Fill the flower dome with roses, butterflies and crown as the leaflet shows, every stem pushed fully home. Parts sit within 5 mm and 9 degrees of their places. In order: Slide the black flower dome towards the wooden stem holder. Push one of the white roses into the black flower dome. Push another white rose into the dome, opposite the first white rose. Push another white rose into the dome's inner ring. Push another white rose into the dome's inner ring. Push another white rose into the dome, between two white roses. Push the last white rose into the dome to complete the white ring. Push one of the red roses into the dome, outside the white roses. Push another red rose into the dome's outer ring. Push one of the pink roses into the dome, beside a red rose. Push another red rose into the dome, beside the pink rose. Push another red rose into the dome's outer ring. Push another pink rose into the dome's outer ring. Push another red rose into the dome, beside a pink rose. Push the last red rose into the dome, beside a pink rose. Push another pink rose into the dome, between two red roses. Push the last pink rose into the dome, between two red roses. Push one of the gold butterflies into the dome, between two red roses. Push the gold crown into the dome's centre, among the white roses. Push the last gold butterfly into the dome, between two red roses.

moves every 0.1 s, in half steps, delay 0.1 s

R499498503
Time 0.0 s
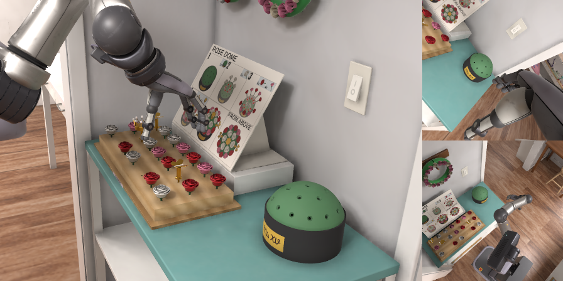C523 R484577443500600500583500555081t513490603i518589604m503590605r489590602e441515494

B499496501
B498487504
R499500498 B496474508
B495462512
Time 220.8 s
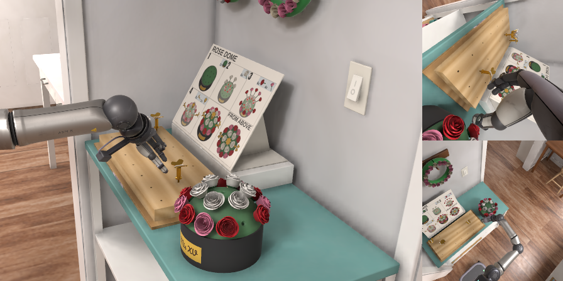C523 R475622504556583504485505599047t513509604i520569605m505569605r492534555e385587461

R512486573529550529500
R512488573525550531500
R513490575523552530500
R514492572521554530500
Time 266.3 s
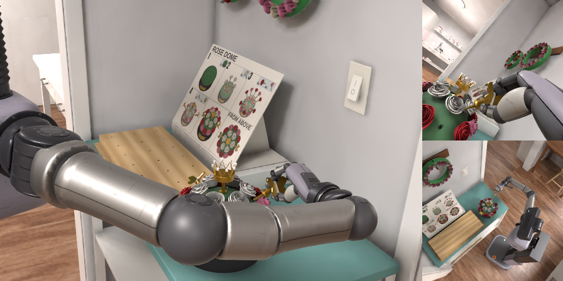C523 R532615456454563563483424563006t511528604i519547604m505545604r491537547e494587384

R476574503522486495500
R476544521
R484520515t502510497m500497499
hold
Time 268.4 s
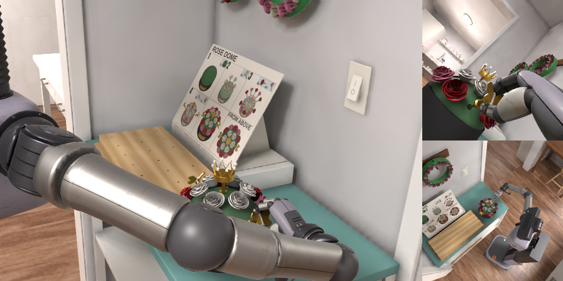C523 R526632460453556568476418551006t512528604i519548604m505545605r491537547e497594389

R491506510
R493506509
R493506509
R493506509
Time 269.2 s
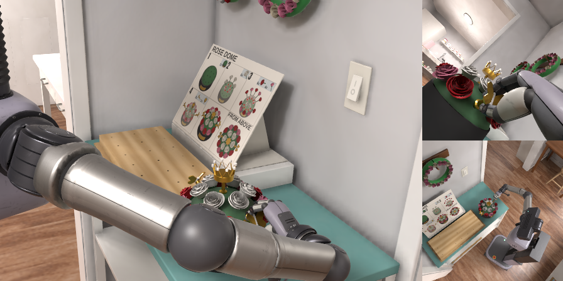C523 R524634463453556568476418551006t512528604i519548604m505545605r491537547e497595390

R491506510
R493506509e498510501
hold
hold
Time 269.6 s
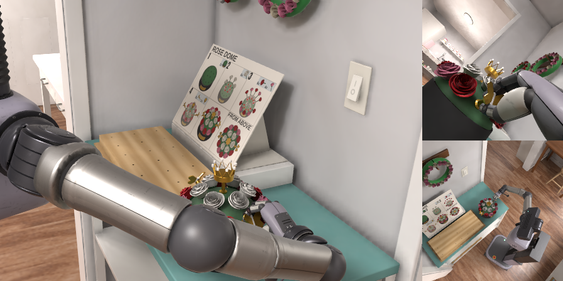C523 R523636464453556568476418551006t512528604i519547604m505545605r491537547e497595390

hold
R499498503
hold
hold
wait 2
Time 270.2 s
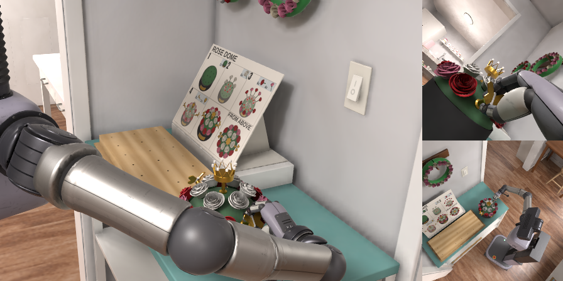C523 R523636464453556568476418551006t512528604i519547604m505545605r491537547e497596390

hold
R498502501t500505499i499496499m500498499
Rt500501500i500499500m500499500
Rt500499500i500501500m500501500
Rt500498500i500503500m500503500
Rt500497500i500504500m500504500
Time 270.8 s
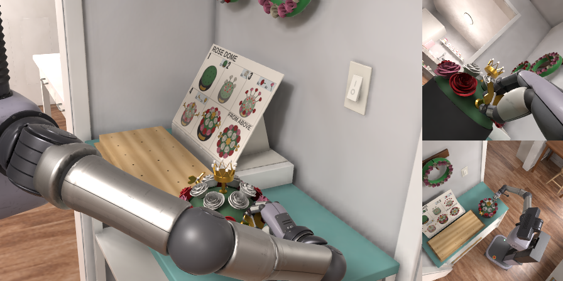C523 R523636464453556568476418551007t512527604i520548605m505545605r491537547e497596390

Rt500493500i500508500m500511500r500499502
Rt501488500i500513500m500517500r500498505
Rt501491500i500512500r500498505
Rr500499505
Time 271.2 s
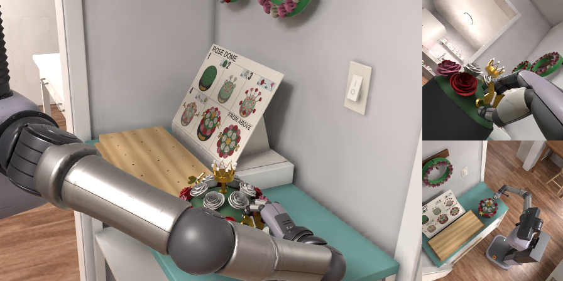C523 R523636464453556568476418552025t512520604i520557605m505557605r492535549e497596390

R500498500t500498500r500499504
R505492491i500501501
R510482483r500500502
R518472471
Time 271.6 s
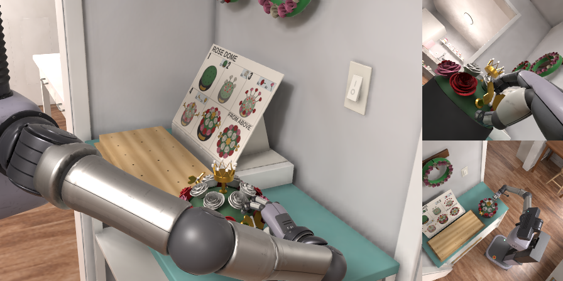C523 R523636464453556568476418552038t513514604i520565605m505565605r492534554e497596390

R524464462m500500501
R526462457
R523464461
R515476474
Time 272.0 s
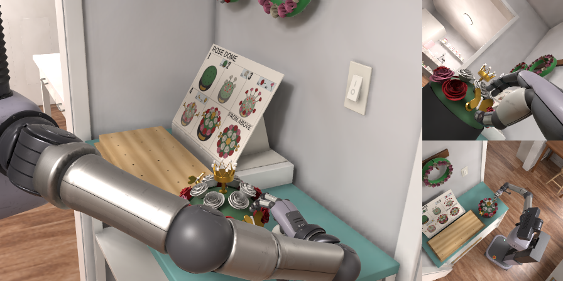C523 R527630458453556568476418551038t512514604i520565606m505565605r492534555e496594388

R506488489
hold
hold
hold
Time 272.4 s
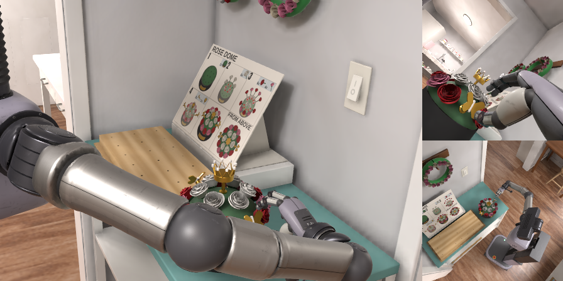C523 R530627454453556568476418552038t512514604i520565606m505565606r492534555e496593388

R488474496t500492501i500508500m500508500
R477450490t500483501i500517500m500517500
R469434487t500478499i500519499m500523499
R469434487t500483498i500513499m500517499
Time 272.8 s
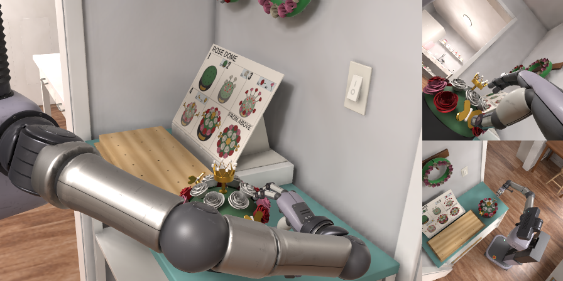C523 R528622453453557568476418552062t512502605i520577606m505577606r492534555e495591385

R469436489i500507499
R471436488i500505499
R471438488
R471438486
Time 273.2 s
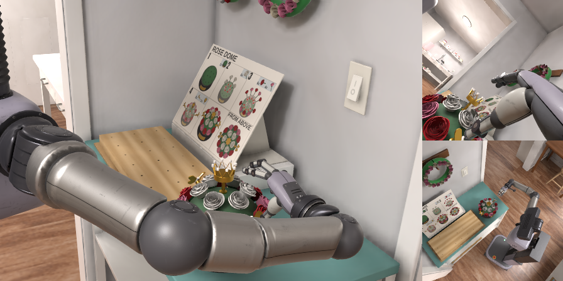C523 R522611451454557568476418552081t512489603i520589604m505589605r492534555e489586377

R471438486
R471438488
R469434489
R469436489
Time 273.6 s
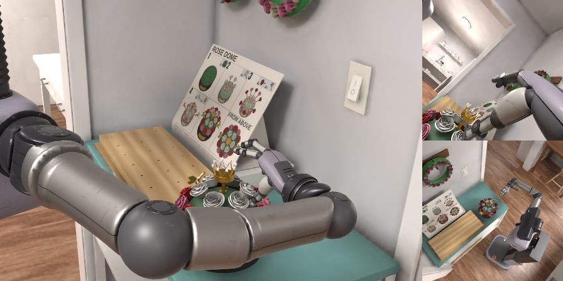C523 R517600448454557568476418552081t512489603i520589604m505589605r492534555e484583372

R477454492
hold
hold
hold
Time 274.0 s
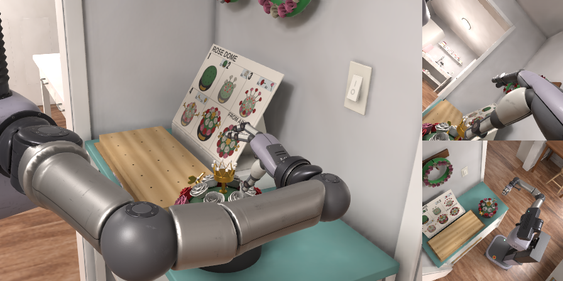C523 R514592447454557568476418552081t512489603i520589604m505589605r492534555e480582368

hold
R498498501
hold
hold
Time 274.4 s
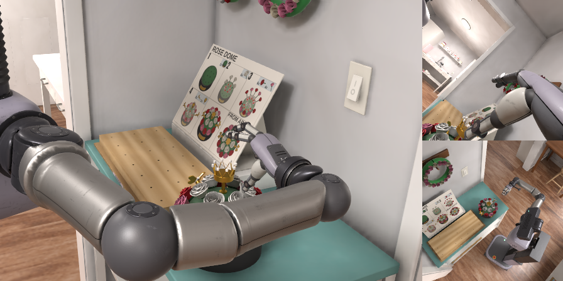C523 R514592446453556568476418551081t512489603i520589604m505589605r492534555e480582369

hold
hold
hold
hold
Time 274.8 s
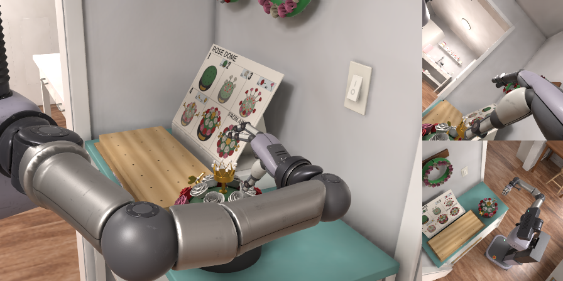C523 R514592446453556568476418551081t512489603i520589604m505589605r492534555e480582368

done
